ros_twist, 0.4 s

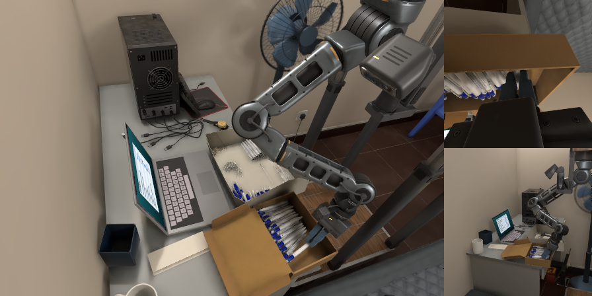R 497 302 45, 47 15 -87, -31 95 0, 8. Camera 945 542 823, -28 -64 -72, -94 32 8

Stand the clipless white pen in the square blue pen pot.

twist: {linear: {x: 0.132, y: -0.018, z: 0.180}, angular: {x: 0.33, y: 0.03, z: -0.78}}
gripper: {position: 0.000}
